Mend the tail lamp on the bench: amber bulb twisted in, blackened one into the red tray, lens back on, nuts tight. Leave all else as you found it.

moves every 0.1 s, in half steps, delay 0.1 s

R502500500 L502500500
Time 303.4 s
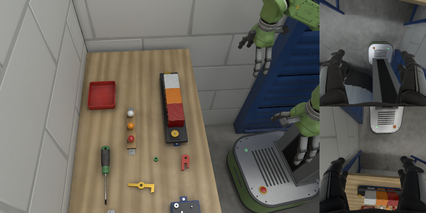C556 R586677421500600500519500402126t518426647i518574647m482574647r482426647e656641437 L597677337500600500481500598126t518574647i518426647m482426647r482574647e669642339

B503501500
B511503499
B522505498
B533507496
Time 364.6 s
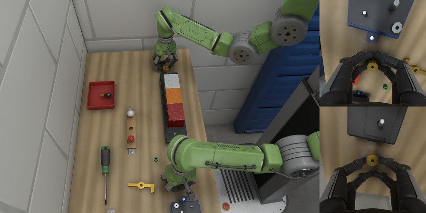C556 R503718451500600500404500471021t518481646i518518646m482507643r482493643e574664422 L513717315500600499404500471002t518511644i518493643m482481647r482519647e590663316

R502450498 L503414508t500498499i500502499m500511496r500488496
R502434494 L501418538t500493498i500509496m500517494r500483494
R505428484 L502450580
R507442462 L500478608r500484494
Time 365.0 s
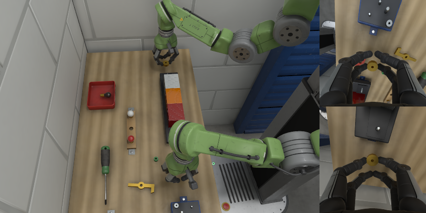C556 R504707450500600500404500471021t518481646i518518646m482507643r482493643e574661422 L513703321500600500404499472000t518509644i518494642m482481646r482518647e588659316

R506466438 L500492616i500503499m500516494
R507488430 L500498614t500506502i500493503m500506498r500494498
R508502438 L500500608i500492503m500505498r500495498
R507510458 L502506582
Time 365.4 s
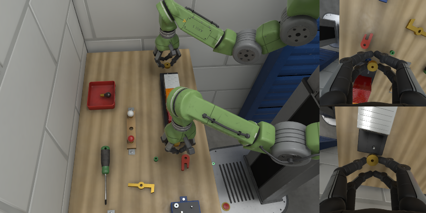C556 R505701439500600500404500471021t518481646i518518646m482507643r482493643e576660419 L513701344500600499404500472002t518511645i518493643m482481647r482519647e585658323

R505514480 L502516550t500498499i500502499m500511496r500488496
R502512494 L503516520t500493497i500510496m500517494r500483494
L502508506i500510496
R502498498 Lm500516494
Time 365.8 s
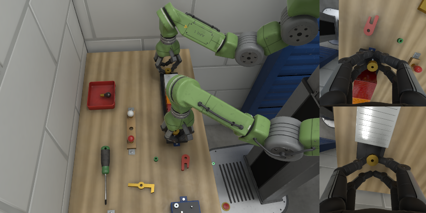C556 R505704435500600500404500471021t518481646i518518646m482507643r482493643e578661417 L513704354500600499404500472000t518509644i518494642m482481646r482518646e582658327

Li500503499
Lt500505502i500493503m500506498r500494498
Lt500506502i500492503m500505499r500495499
Lt500505502
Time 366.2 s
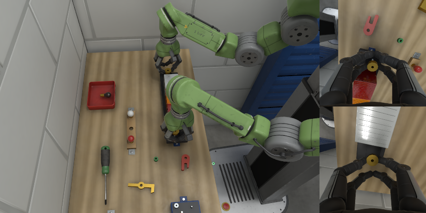C556 R505704435500600500404500471021t518481646i518518646m482507643r482493643e578661417 L513704354500600499404500472001t518511644i518493643m482481646r482519647e583659327

Lt500498499i500502499m500512496r500488496
Lt500493497i500509496m500517494r500483493
hold
Lr500484494
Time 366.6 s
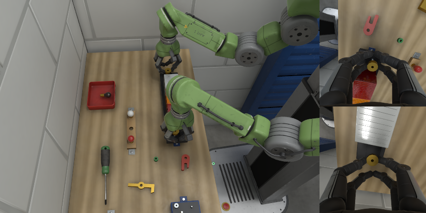C556 R505704435500600500404500471021t518481646i518518646m482507643r482493643e578661417 L513704354500600499404500472000t518509643i518494642m482481646r482518646e583659327

Lt500499500i500502500m500515495r500485495
Lt500506503i500492504m500505499r500495499
R502500498 L502500498i500492503
L504500496t500503501i500496501m500508497r500492497
R502504498 L504504496t500496498i500506497m500515495r500486495
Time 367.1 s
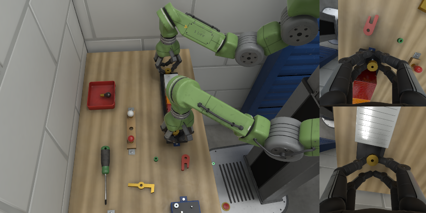C556 R505704435500600500404500471021t518481646i518518646m482507643r482493643e578661417 L513704354500600499404500472008t518513645i518489645m482481647r482519647e583659326

R502506498 L502508498t500493497i500510496m500517494r500483494
R502510498 L502510498i500508497
R500510498 L502510498t500498499m500516494r500484494
R502510498 L502510498t500499500i500501500m500514495r500486495
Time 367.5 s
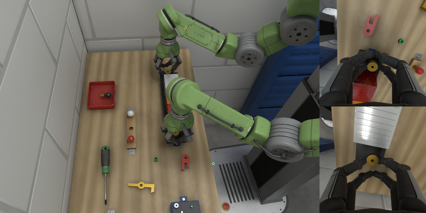C556 R505706435500600500404500471021t518481646i518518646m482507643r482493643e578662417 L513706354500600499404500472000t518509643i518495642m482482647r482518647e583659326

R504510498 L502510498t500506502i500492503m500505498r500495498
R502508498 L502508498
Lt500504501i500495502m500507498r500493498
Lt500497499i500504498m500513496r500487496
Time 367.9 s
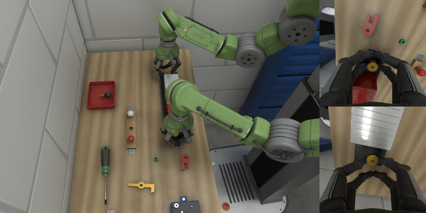C556 R505708435500600500404500471021t518481646i518518646m482507643r482493643e578663417 L513708354500600500404500472008t518514645i518490645m482481646r482519646e583660326

Lt500493497i500509496m500516494r500483494
Lm500516494
hold
hold
